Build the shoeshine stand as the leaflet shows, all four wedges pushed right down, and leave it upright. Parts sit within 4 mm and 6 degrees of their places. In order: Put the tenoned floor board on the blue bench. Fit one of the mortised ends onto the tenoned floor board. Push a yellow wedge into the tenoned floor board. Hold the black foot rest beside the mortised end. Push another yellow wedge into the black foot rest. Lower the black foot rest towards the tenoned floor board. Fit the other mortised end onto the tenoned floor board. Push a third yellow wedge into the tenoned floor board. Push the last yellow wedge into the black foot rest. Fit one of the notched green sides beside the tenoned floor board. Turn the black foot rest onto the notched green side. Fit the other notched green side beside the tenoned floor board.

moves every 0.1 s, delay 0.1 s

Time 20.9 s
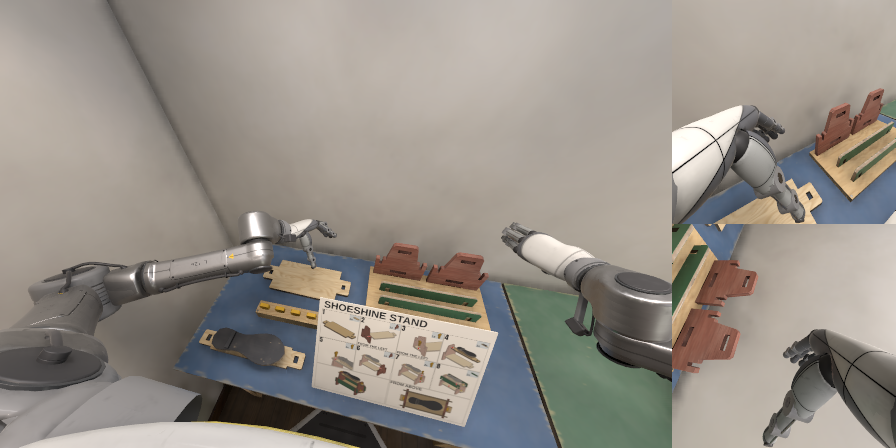C545 R626610337560560553439492578104t509490633i525612635m507613635r489613631e660554221 L494638361549586487460508409104t509510633i525388635m507387635r489387631e382600301

R503513498492529528500e500490524
R503512494492529525500e499488524 Le501499501
R503511492492529521500e498487523
R503510490493528517500e498488521
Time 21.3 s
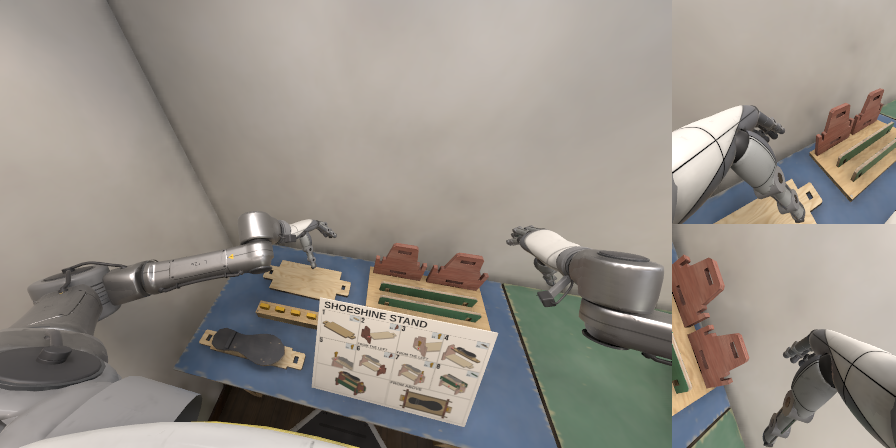C545 R628618334545587521484485598104t509490633i525612635m507613635r489613631e660549231 L494638361549586487460508409104t509510633i525388635m507387635r489387631e382600301

R503507489494527514500e497487520
R503505488494524511500e497488517
R503503489495520508500e497487515
R502501490496517506500e497490513
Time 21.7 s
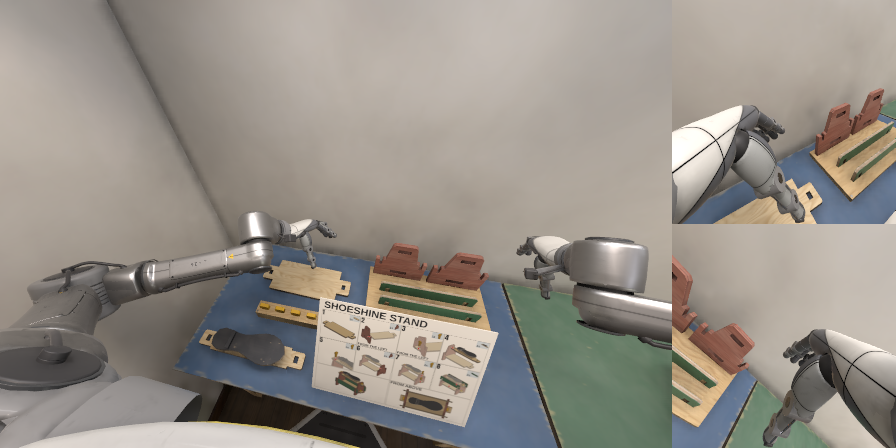C545 R629622329530595497524495597104t509490633i525612635m507613635r489613631e659543238 L494638361549586487460508409104t509510633i525388635m507387635r489387631e382600301

R502500491497513504500e497494510
R501500493498508502500e499498505
R500499496499504500500e500498504
hold
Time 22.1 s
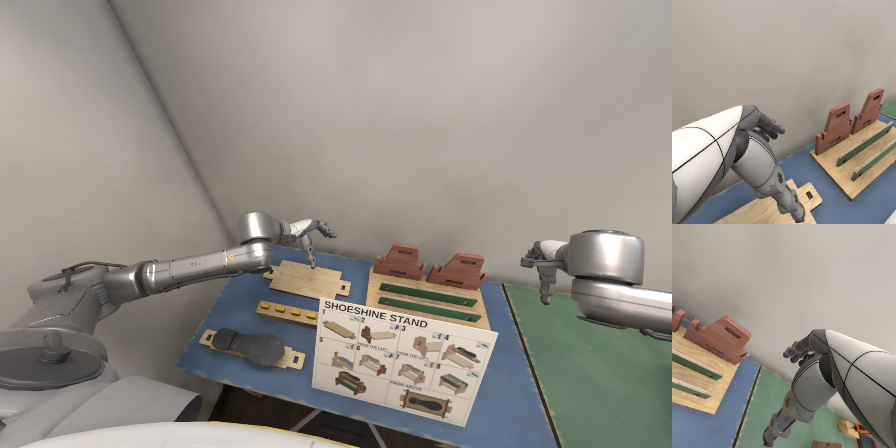C545 R630623326523597490540500592104t509490633i525612635m507613635r489613631e658540241 L494638361549586487460508409104t509510633i525388635m507387635r489387631e382600301

hold
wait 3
R499498498
hold
hold
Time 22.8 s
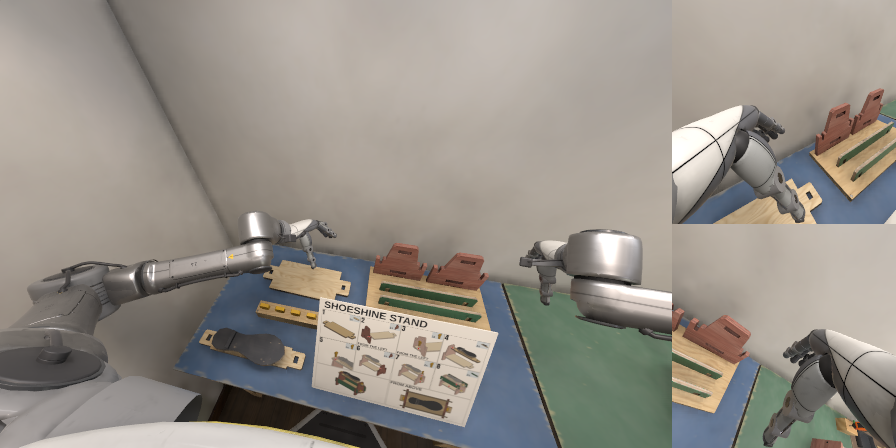C545 R630623325524597489540500591104t509490633i525612635m507613635r489613631e658539241 L494638361549586487460508409104t509510633i525388635m507387635r489387631e381600301

hold
B500500502
B502499514
B504497532
B506496547
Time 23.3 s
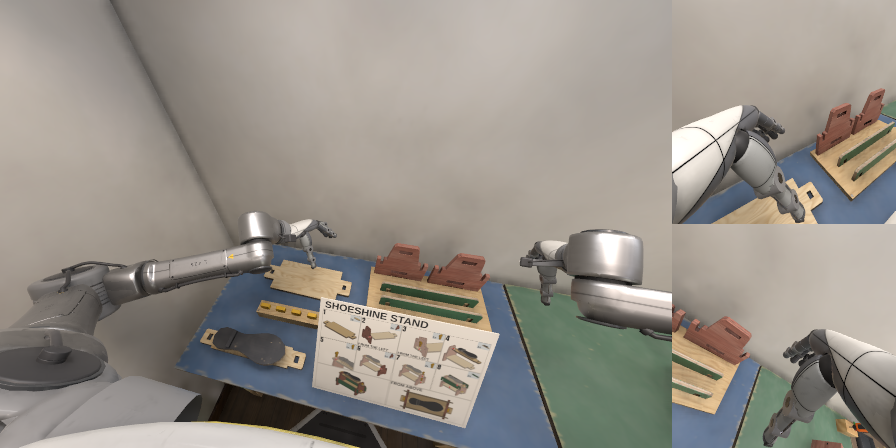C545 R630622326524597489540500591104t509490633i525612635m507613635r489613631e658539242 L494638361549586487460508409104t509510633i525388635m507387635r489387631e381600302

B507495554
B507495552
B505496541
B503498524
